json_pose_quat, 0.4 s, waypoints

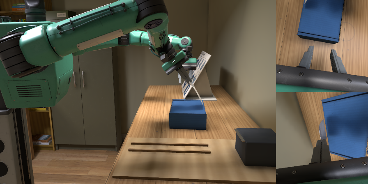R 659 63 192, 59 -13 -80, -78 18 -60, 0. L 688 247 150, -12 -49 -87, -97 23 1, 41. Base. Camera 382 -1048 392, 5 98 -21, 100 -6 -3
{"right": {"position": [0.659, 0.063, 0.192], "rotation": [0.201, -0.589, 0.743, -0.246], "gripper": 0.000}, "left": {"position": [0.688, 0.247, 0.150], "rotation": [0.206, 0.600, -0.757, 0.157], "gripper": 0.041}, "base": [0.000, 0.000, 0.000]}

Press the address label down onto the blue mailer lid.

{"right": {"position": [0.645, 0.065, 0.163]}, "left": {"position": [0.694, 0.220, 0.144], "rotation": [0.202, 0.599, -0.758, 0.158], "gripper": 0.032}}
